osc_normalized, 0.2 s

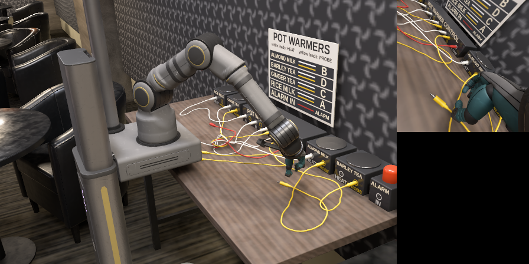R 387 -308 866, -4 10 -99, 93 37 0, 11, tips 14 23 90, 14 56 92, 6 37 62. Base. Camera -292 -1229 1513, 34 85 -40, 91 -40 -7

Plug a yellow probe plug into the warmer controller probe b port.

[-0.059, 0.043, -0.078, -0.013, 0.000, 0.018, 0.72, 0.000, 0.000, 0.000, 0.000, 0.000, 0.000, 0.000, 0.000, 0.000, 0.000, 0.000, 0.000]
